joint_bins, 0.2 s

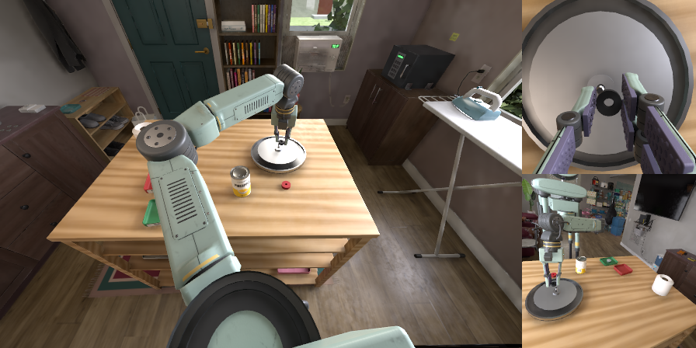R joints -25 101 83 88 90 86 -44, 806 -213 99, 25 -9 -96, -34 -94 0, 23. Torso joints 561. Base. Camera 234 -15 520, 67 -13 -73, -19 -98 0

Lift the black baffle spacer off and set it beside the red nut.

125 130 124 151 126 129 114 41 128 128 128 128
